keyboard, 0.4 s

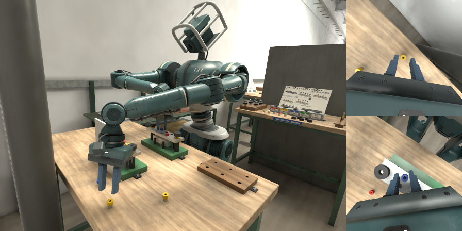R -45 299 919, 1 94 34, 100 0 -2, 26. L -164 332 457, -5 98 -17, -96 0 28, 31. Base. Camera 402, 1 25 97, 100 -5 0

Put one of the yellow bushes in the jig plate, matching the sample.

R> x1 L> d1 f30 w4
